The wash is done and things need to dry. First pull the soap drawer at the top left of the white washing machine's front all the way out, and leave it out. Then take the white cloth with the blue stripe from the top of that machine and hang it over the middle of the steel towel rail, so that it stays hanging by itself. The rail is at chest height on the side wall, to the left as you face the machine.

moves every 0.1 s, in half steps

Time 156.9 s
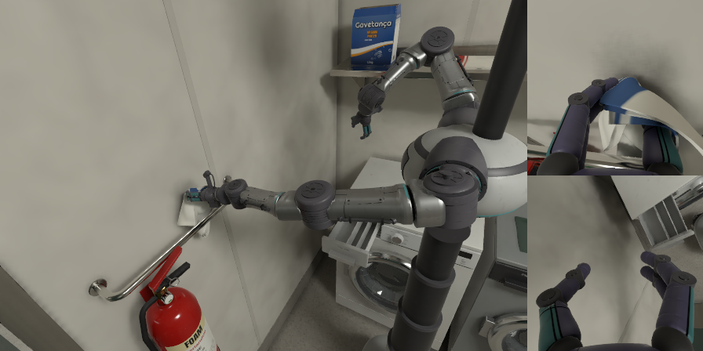C533 R571614480497586550544546423044t500472596i508527597m492528597e620550471 L431617414409517539542527587000t500502595i508497597m492496598e516600368

hold
hold
hold
hold
hold
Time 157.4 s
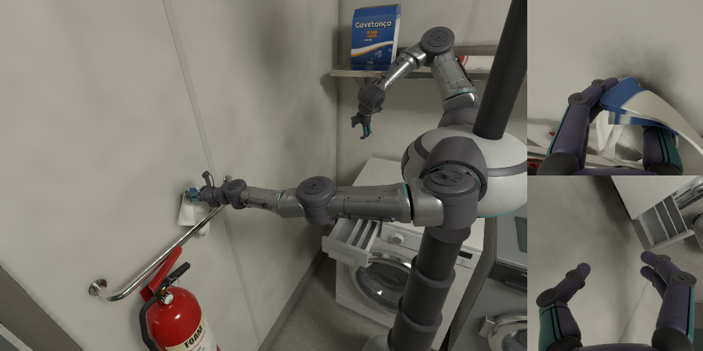C533 R571614480497586550544546423044t500472596i508527597m492528597e620550471 L430617414409517539542525587000t500502595i508498597m492496598e517600371

hold
hold
hold
hold
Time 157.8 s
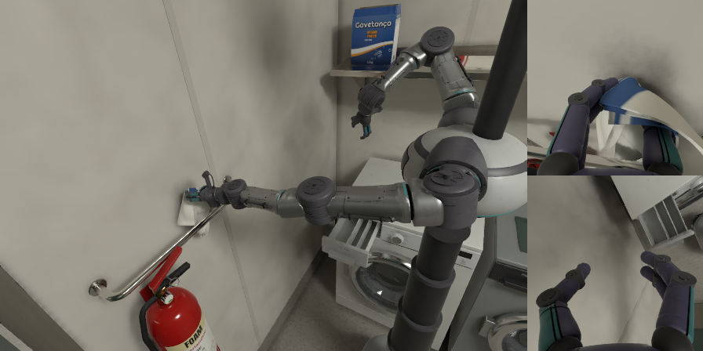C533 R571614480497586550544546423044t500472596i508527597m492528597e620550471 L430617414409517539542525587000t500502595i508498597m492496598e517600371

hold
hold
hold
hold
hold
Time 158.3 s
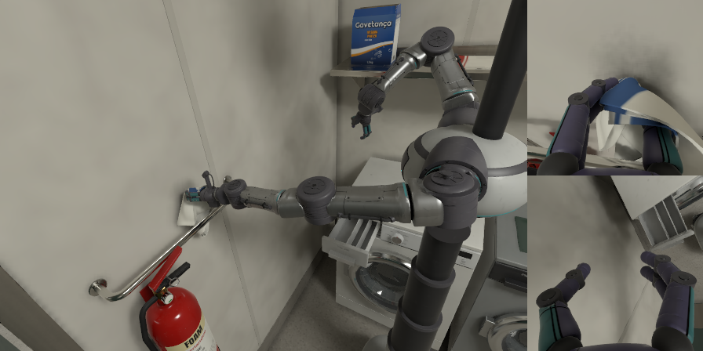C533 R571614480497586550544546423044t500472596i508527597m492528597e620550471 L430617414409517539542525587000t500502595i508498597m492496598e517600371

hold
R500496500 L502496501
R500486500e502486501 L502486501e500488497
R501472498e500472503 L501472498e500472500
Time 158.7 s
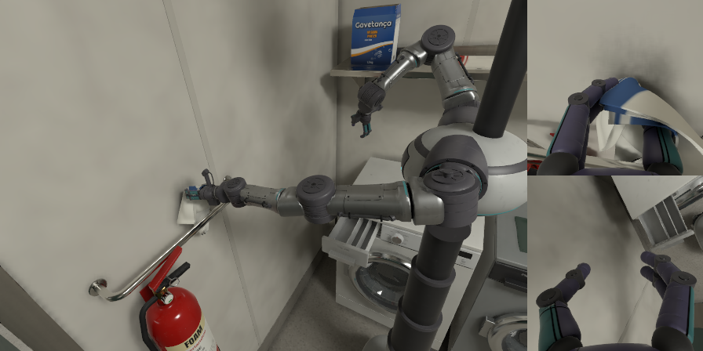C533 R571612481497586550544546423044t500472596i508527597m492528597e620549471 L430614414409517539542525587000t500502595i508498597m492496598e517599371

R501460498e499460502 L501460498e500460500
R500452500e501456498 L501450498e497456492
R500446500e505454497 L501446498e495454488
R501452498e504456498 L500452500e497456495
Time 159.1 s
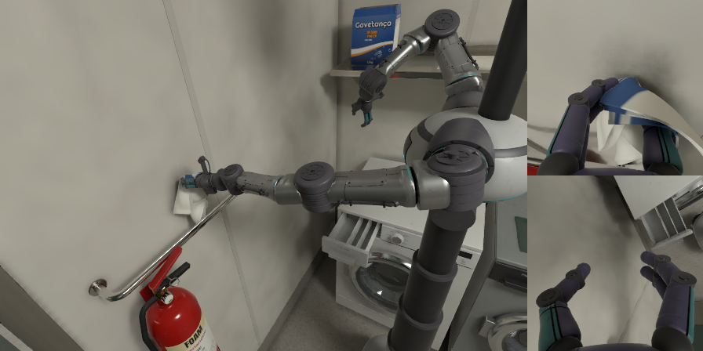C533 R571601480497586550544546423044t500472596i508527597m492528597e621540471 L430604414409517539542525587000t500502595i508498597m492496598e517590370

R501458498e501460498 L500458500e498460499
R502464501e500464500 L500462500e500464500
R502466501e499464502 L501466498e500464500
R500460500e499460502 L501462498e500460500
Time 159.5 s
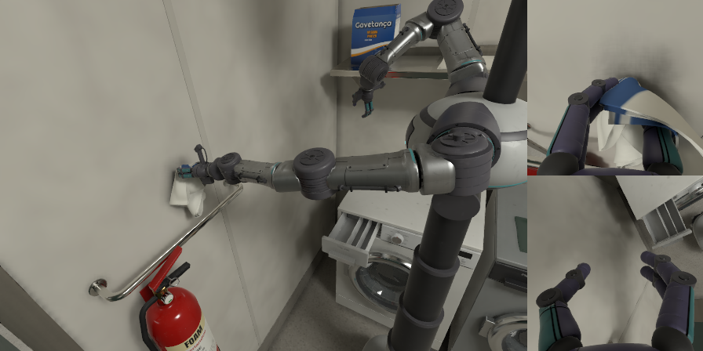C533 R571593481497586550544546423044t500472596i508527597m492528597e621531470 L430595414409517539542525587000t500502595i508498597m492496598e517581369

R500458500e499458502 L500458500e502458501
R501460498e500460500 L500458500e500460500
R501464498e500462500 L500462500e500464500
R500464500e499464502 L501464498e500464500
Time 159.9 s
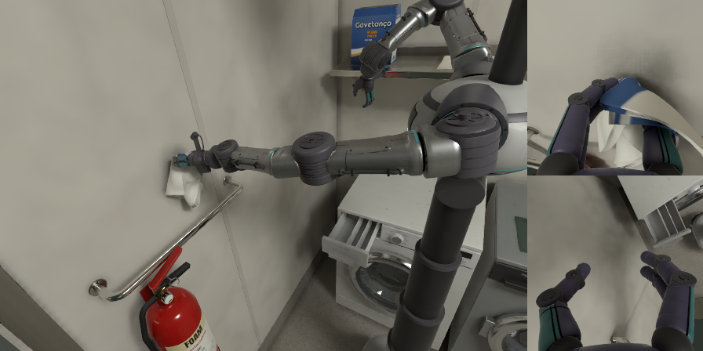C533 R571584480497586550544546423044t500472596i508527597m492528597e621522470 L430587414409517539542525587000t500502595i508498597m492496598e517572370

R500462500e499460502 L500462500e500462500
R500466500e499462502 L500464500e502464504
R501476498e495468503 L500476500e505470510
R501488498e497482503 L501488498e503484508
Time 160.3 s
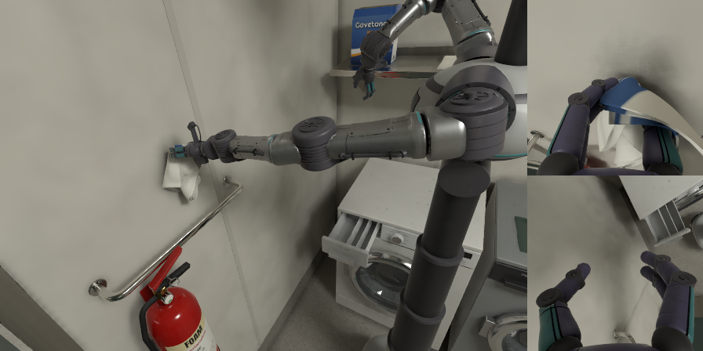C533 R571578480497586550544546423044t500472596i508527597m492528597e620515471 L430580414409517539542525587000t500502595i508498597m492496598e517565371

L502496501
hold
hold
hold
L501496498
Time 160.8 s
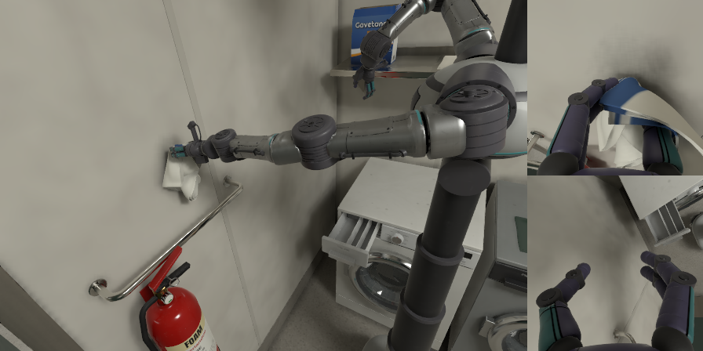C533 R571578480497586550544546423044t500472596i508527597m492528597e620514471 L430581414409517539542525587000t500502595i508498597m492496598e518564371

R497498500500496503500 L505492497
R491498498500492506500 L514488496
R485498493503486508500 L528482498500502500500
R478500492505480512500 L541480501500504500500
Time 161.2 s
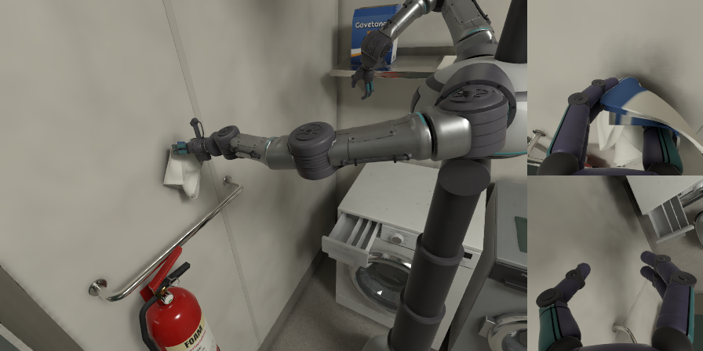C533 R569578480491586551547549426044t500472596i508527597m492528597e620514471 L433578414410517539542525587000t500502595i508498597m492496598e515564361

R472498492504474517500 L552484510501506498500
R468498491504470520500 L557490523501508498500
R468498491504470520500 L556498533500510500500
R467498492506470518500 L555504540500510500500
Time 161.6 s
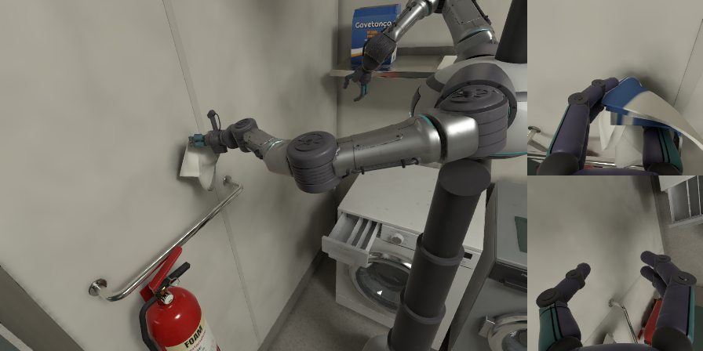C533 R562578478469581549554558439044t500472596i508527597m492528597e621515472 L445576418412517544547524585000t500502595i508498597m492496598e514564353

R465498491507468519500 L555506540500512500500
R465498491506468521500 L555506540500512500500
R467500490504470520500e506526518 L555506537500512500500
R469500489504470520500 L557506538502512501500
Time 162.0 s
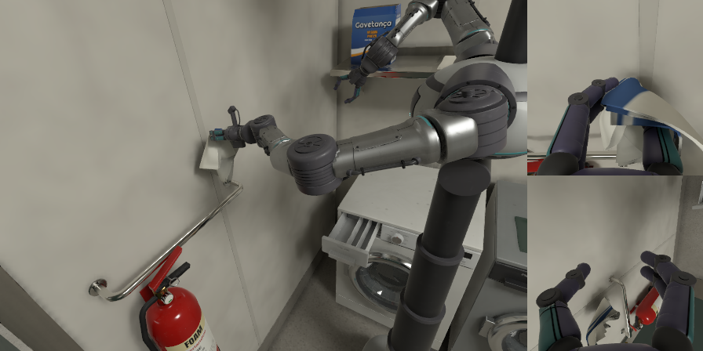C533 R555578476449574544557567453044t500472596i508527597m492528597e622519475 L456578426415518551553525581000t500502595i508498597m492497598e514566353

R472498489506470521500 L555506540502510501500e505516512
R475498486506470521500 L555506540500510500500e505516515
R479500482506470518500 L554508539500512500500
R483500480506470518500 L554508539500512500500
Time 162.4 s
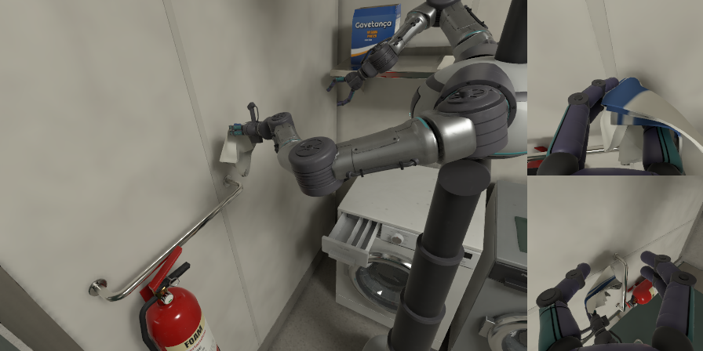C533 R548578473428562530555578471044t500472596i508527597m492528597e624525479 L469580436421517559561525575000t500502595i508498597m492497598e515569357

R486498480506470521500 L554506539500510500500
R486498480506468521500 L555506540500510500500
R484498478506468521500e518546519 L555506540500512500500
R484500478504470520500e516556519 L555506537501512498500
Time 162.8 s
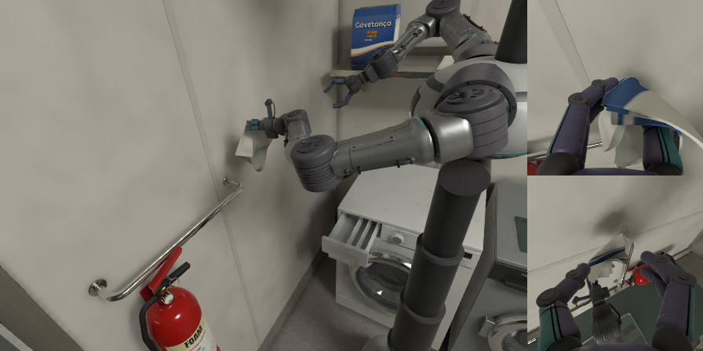C533 R544577468414549513547587487044t500472596i508527597m492528597e628534483 L482581445426517565567525570000t500502595i508498597m492497598e516570362

R486500477506470518500e517562517 L555508537501510498500
R486498477507470519500e517568514 L554508539500510500500
R487498484506472518500e513562509 L549506535500510500500
R489500488504478514500e509548505 L542504528500508500500
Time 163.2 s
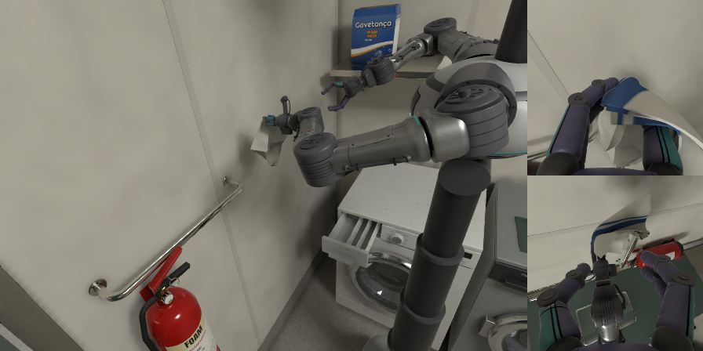C533 R540577463407536495536593500044t500472596i508527597m492528597e630547485 L493583453431517570572524565000t500502595i508498597m492497598e518572368

R494500489502484510500e506532502 L530502521500506500500
R495498490502490507500e502520501 L518502513500504500500
Re502510501 L509500505
R498500499500498503500
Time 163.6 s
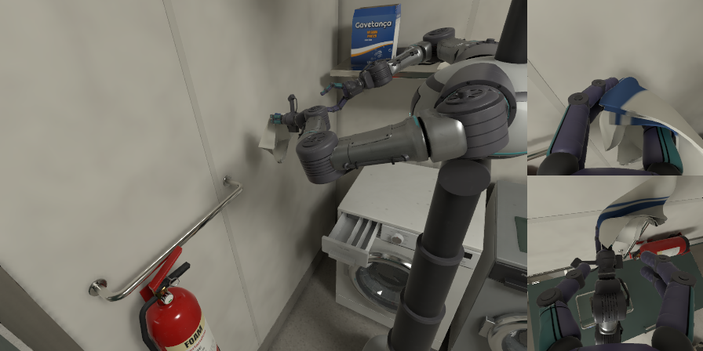C533 R539577461406531488531595504044t500472596i508527597m492528597e631552486 L498583457433517572574524563000t500502595i508498597m492497598e519572371

R500500500
hold
hold
hold
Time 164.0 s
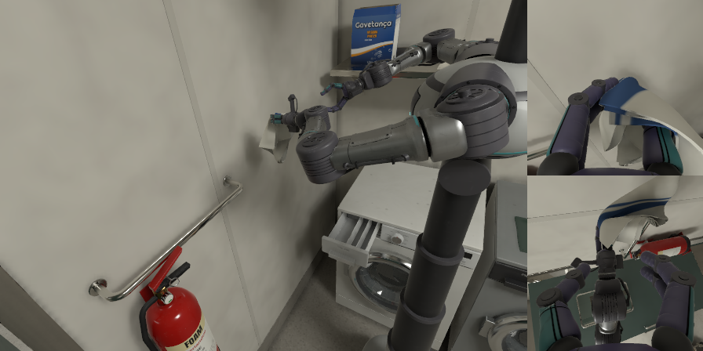C533 R539577461406531487530595504044t500472596i508527597m492528597e631553486 L498583457433517572574524563000t500502595i508498597m492497598e520572371

hold
R500498497
hold
R501500498
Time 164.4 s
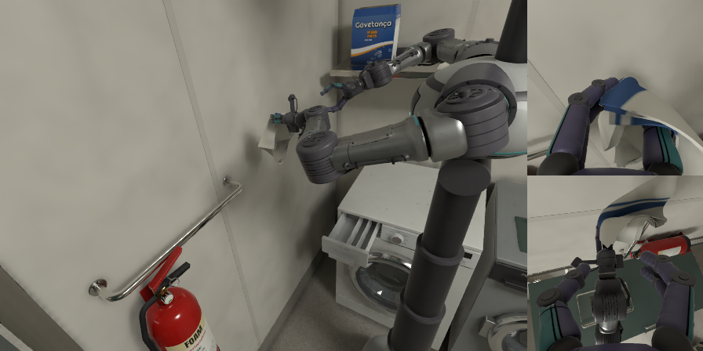C533 R539577461406531487530595504044t500472596i508527597m492528597e631553486 L498583457433517572574524563000t500502595i508498597m492497598e519572371

hold
hold
hold
hold
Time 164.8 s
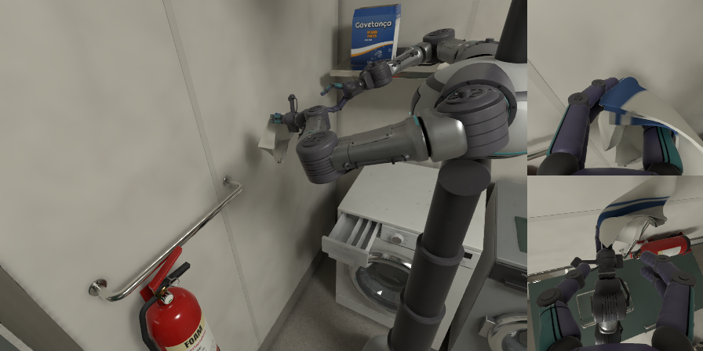C533 R539577461406531487530595504044t500472596i508527597m492528597e631553486 L498583457433517572574524563000t500502595i508498597m492497598e519572371

hold
hold
hold
hold
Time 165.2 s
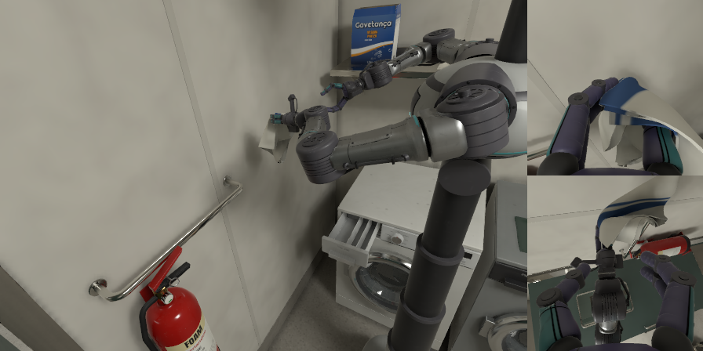C533 R539577461406531487530595504044t500472596i508527597m492528597e631553486 L498583457433517572574524563000t500502595i508498597m492497598e519572371

hold
hold
hold
R497500500496502499500t500501500i500499500m500499500
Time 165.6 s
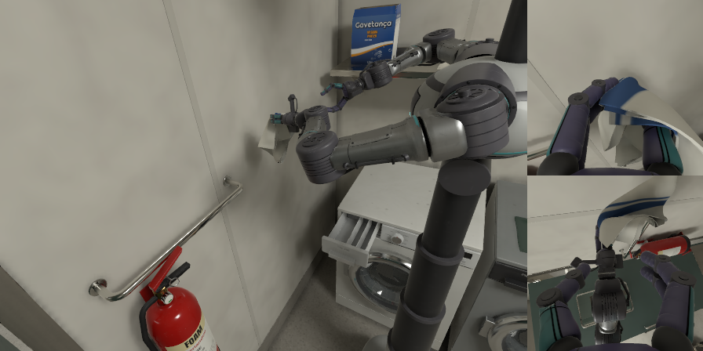C533 R539577461406531487530595504044t500472596i508527597m492528597e631553486 L498583457433517572574524563000t500502595i508498597m492497598e519572371

R496502502489504498500t500504500i500496500m500496500
R493506502480508499500t500505500i500495500m500495500
R489508504473510501500t500505500i500495500m500495500
R486508504469512499500t500502500i500498500m500498500
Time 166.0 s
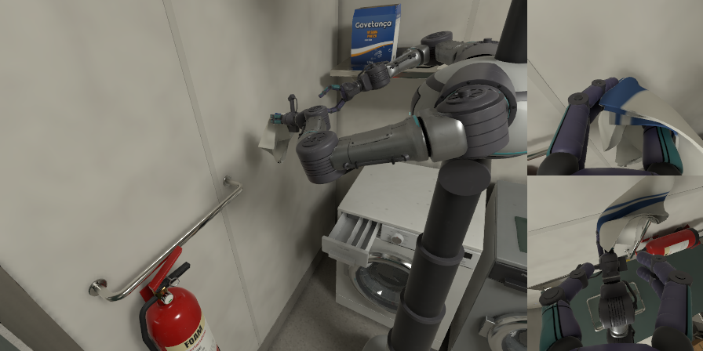C533 R538578461405530488531595492037t500476596i508524597m492524597e630555486 L498583457433517572574524563000t500502595i508498597m492497598e519572371

R486508504467512501500t500510498i500492499m500492499
R486508504467514501500t500501500i500499500m500499500
R488510505466514500500t500506499i500495499m500495499
R486508504466512500500t500497501i500501501m500501501
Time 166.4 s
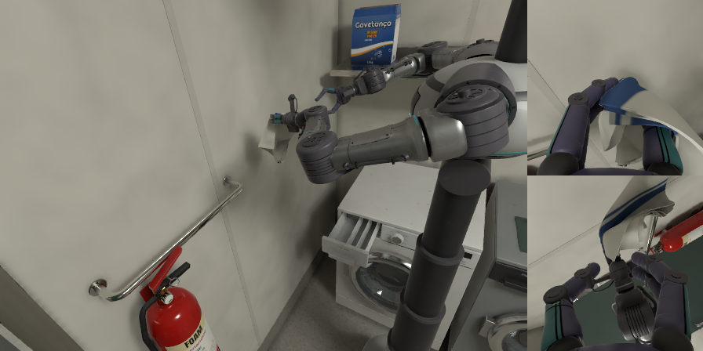C533 R534580463404527490528588462028t500481596i508519596m492520596e628562485 L498583457433517572574524563000t500502595i508498597m492497598e519572371

R486508504467512498500i500501500
R486508504467512498500
R486510504467512501500t500499500i500501500
R486510504467514501500e492542491
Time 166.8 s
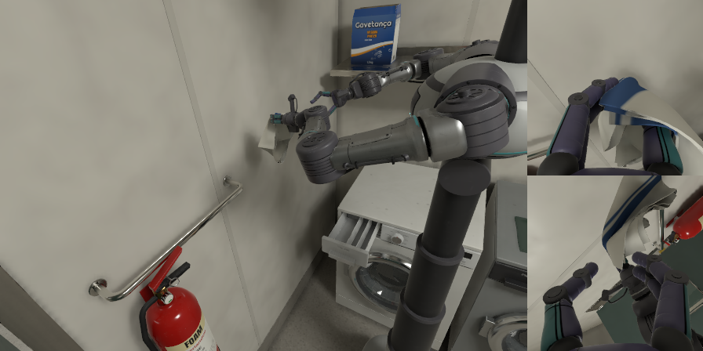C533 R531582464403525493524575439030t500479596i508520597m492521597e625567485 L498583457433517572574524563000t500502595i508498597m492497598e519572371

R486510501466514500500e491540489
R484510500466512500500e486536488
R480512499469512499500e485538487
R479514497467514498500
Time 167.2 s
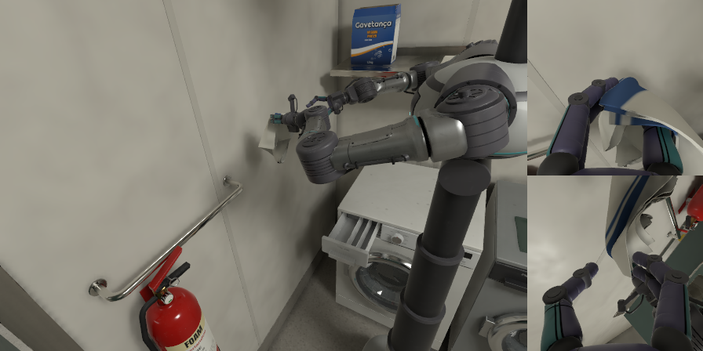C533 R527585464403524496517557420030t500479596i508520597m492521597e622575482 L498583457433517572574524563000t500502595i508498597m492497598e519572371

R479512497466514500500
R480512496467512501500
R480514496467512501500
R480514496469512499500
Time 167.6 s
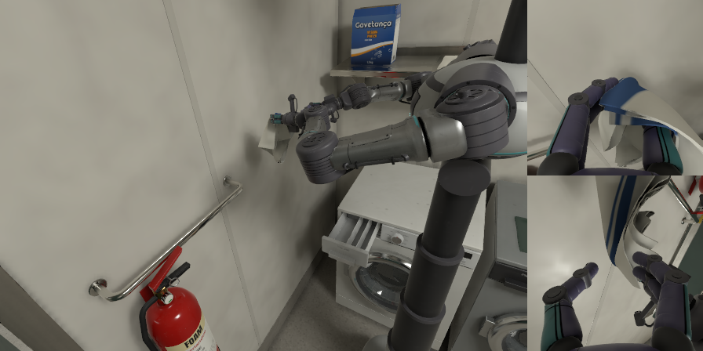C533 R522588463403524500509534406030t500479596i508520597m492521597e618582478 L498583457433517572574524563000t500502595i508498597m492497598e519572371

R480512496470512498500
R486508498477508499500
R491504498486504501500
R496502499
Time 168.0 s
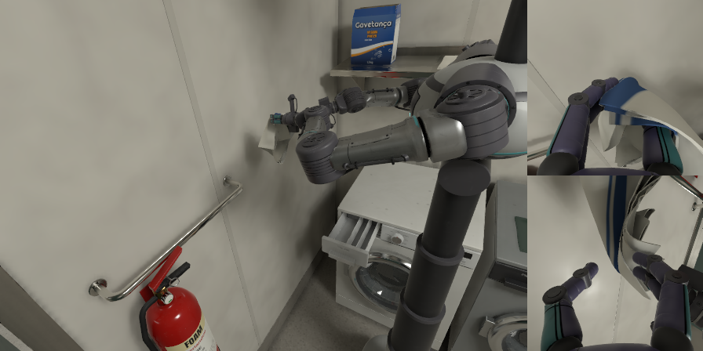C533 R519590463403524502503517402030t500479596i508520597m492521597e614585476 L498583457433517572574524563000t500502595i508498597m492497598e519572371

R500500500497502500500
hold
hold
hold
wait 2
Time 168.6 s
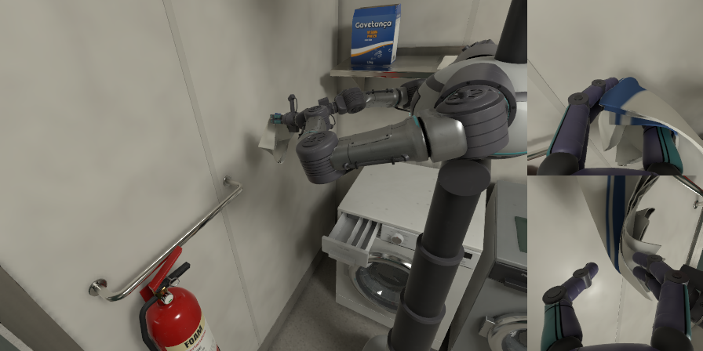C533 R519590463403524502502516401030t500479596i508520597m492521597e614586476 L498583457433517572574524563000t500502595i508498597m492497598e519572371

hold
hold
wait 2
R498496496
R494494495
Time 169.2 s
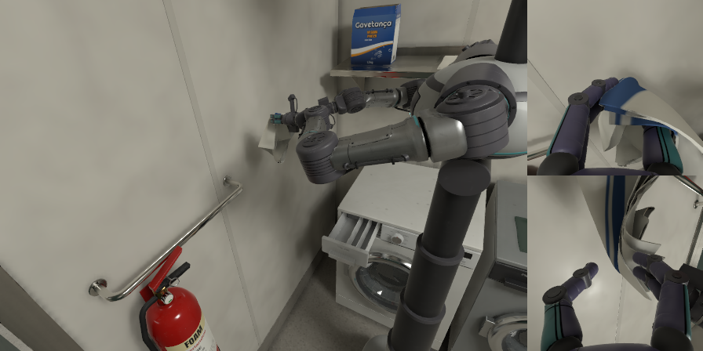C533 R518590463403524502502516401030t500479596i508520597m492521597e614586476 L498583457433517572574524563000t500502595i508498597m492497598e519572371

R490494494
R484494494
R480498496
R477502499
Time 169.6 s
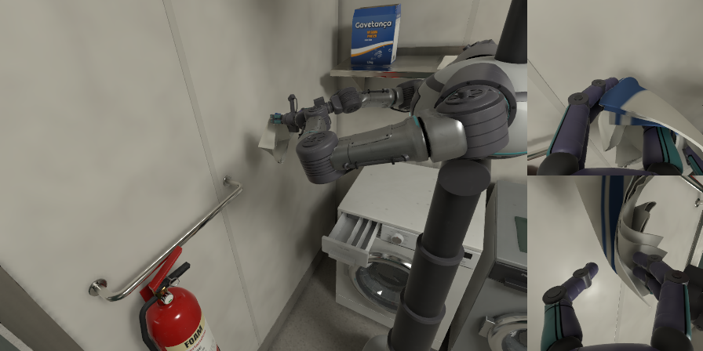C533 R515589462403524502502516401030t500479596i508520597m492521597e610585475 L498583457433517572574524563000t500502595i508498597m492497598e519572371

R477504502
R479504503
R483502501
R489502501
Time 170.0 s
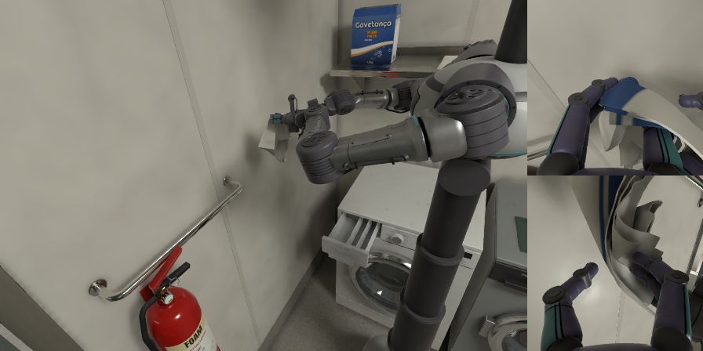C533 R510590462403524502502516401030t500479596i508520597m492521597e606585474 L498583457433517572574524563000t500502595i508498597m492497598e519572371

hold
R499500502
hold
hold
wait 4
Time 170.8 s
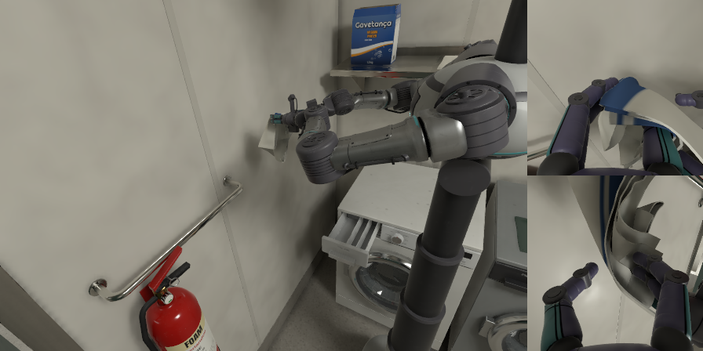C533 R510590463403524502502516401030t500479596i508520597m492521597e606585473 L498583457433517572574524563000t500502595i508498597m492497598e519572371

R506498500
R511496499
R518496500
R523496498
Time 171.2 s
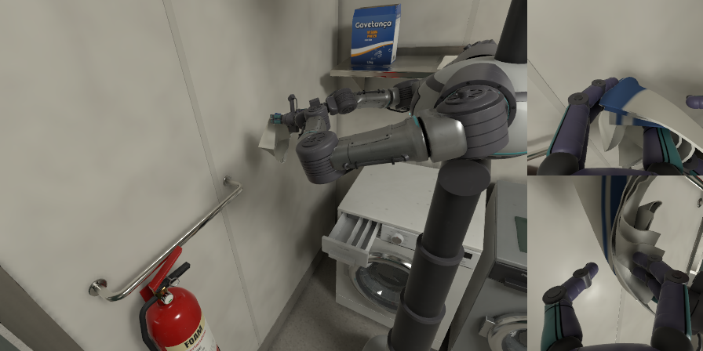C533 R513590463403524502502516401030t500479596i508520597m492521597e608585474 L498583457433517572574524563000t500502595i508498597m492497598e519572371

R525498498
R524498497
R522498496
R519500493e517510499
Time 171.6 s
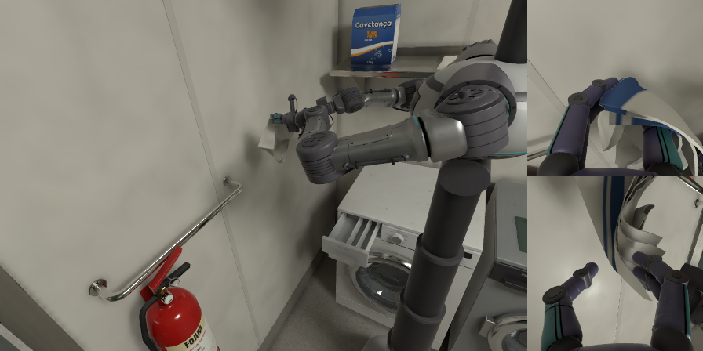C533 R517589462403524502502516401030t500479596i508520597m492521597e612585475 L498583457433517572574524563000t500502595i508498597m492497598e519572371

R512500492e511510496
R507500492e505506497
R504500495
hold
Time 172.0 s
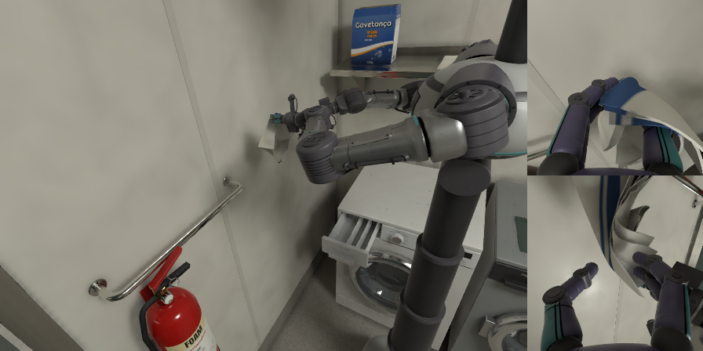C533 R519589461403524502502516401030t500479596i508520597m492521597e614587475 L498583457433517572574524563000t500502595i508498597m492497598e519572371

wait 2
R500502497
R498504493
R492506491e494514489
R485508493e488516487
